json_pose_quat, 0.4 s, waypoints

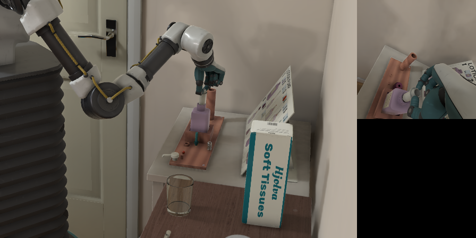R 526 -302 156, 0 1 -100, 89 45 0, 6, tips 18 32 105, 18 61 107, 6 45 62, -10 43 55, -22 42 51. Base. Camera -581 -1589 823, 56 72 -41, 80 -60 4
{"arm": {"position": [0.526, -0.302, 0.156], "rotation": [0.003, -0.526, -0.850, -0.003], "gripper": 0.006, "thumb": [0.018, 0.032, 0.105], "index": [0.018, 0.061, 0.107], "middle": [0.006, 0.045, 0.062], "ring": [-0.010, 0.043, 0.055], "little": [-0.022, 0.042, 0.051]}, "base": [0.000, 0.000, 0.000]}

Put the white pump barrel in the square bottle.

{"arm": {"position": [0.525, -0.303, 0.153], "rotation": [0.006, -0.526, -0.850, -0.001], "gripper": 0.000, "thumb": [0.018, 0.035, 0.105], "index": [0.019, 0.054, 0.106], "ring": [-0.010, 0.044, 0.055], "little": [-0.021, 0.041, 0.052]}}
